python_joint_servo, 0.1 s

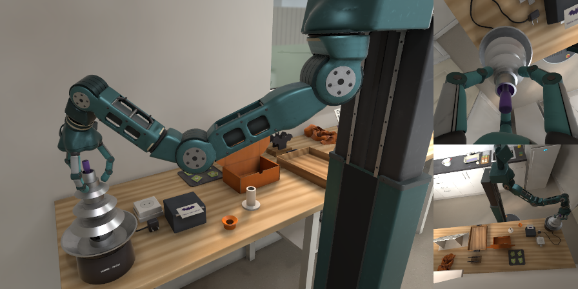R joints 21 56 75 -19 -94 -159, 613 -246 1055, -1 -2 -100, -64 77 -1, 52, tips 0 -35 152, 30 17 153, -30 17 152. Torso joints 665. Base. Camera 548 474 1387, -35 -86 -36, -92 39 -3
arm.servo_j([0.367, 0.986, 1.301, -0.333, -1.649, -2.779])
arm.gripper.move(0.052)
arm.move_thumb(0.000, -0.035, 0.152)
arm.move_index(0.030, 0.017, 0.153)
arm.move_middle(-0.030, 0.017, 0.152)
torso.move(0.665)
base.move(0.000, 0.000, 0.000)

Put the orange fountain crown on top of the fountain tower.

arm.gripper.move(0.055)
arm.move_index(0.031, 0.018, 0.153)
arm.move_middle(-0.031, 0.018, 0.152)
